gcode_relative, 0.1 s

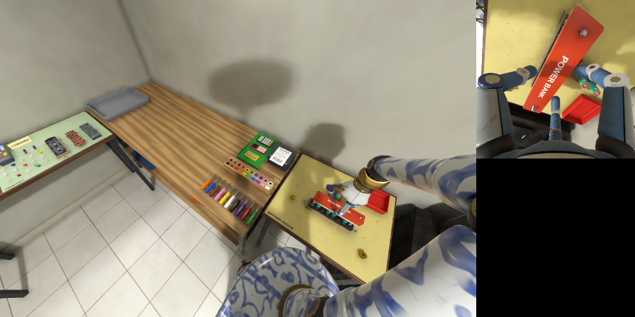R 459 20 888, 0 0 -100, 100 -2 0, 67, tips 0 -41 144, 36 21 144, -36 21 144. Base. Camera 2 196 1504, 51 38 -77, 59 -81 0

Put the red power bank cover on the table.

G91 G1 X0.0 Y0.0 Z-3.0 A0.0 B0.0 C0.0 S66.8
